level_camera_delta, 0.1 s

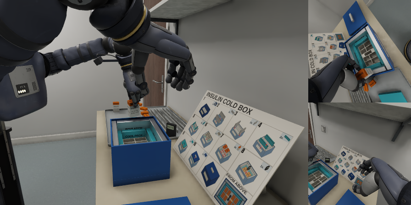R 10 65 363, 2 88 47, 85 -26 46, 44, tips 15 17 124, 21 76 125, 4 76 125, -13 76 121, -27 79 109. L -81 209 738, -1 86 50, -47 -45 76, 12, tips 15 -28 124, 15 -66 126, 7 -45 62, -10 -42 56, -22 -41 51. Base. Camera 435, 0 27 96, 100 -2 0

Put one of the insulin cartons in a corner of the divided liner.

R500500500500500500499t500500499m500499500r500500500l500500500 L514515477504517498488t501492498i501510498m500501500r500500500l501501500 B500500500
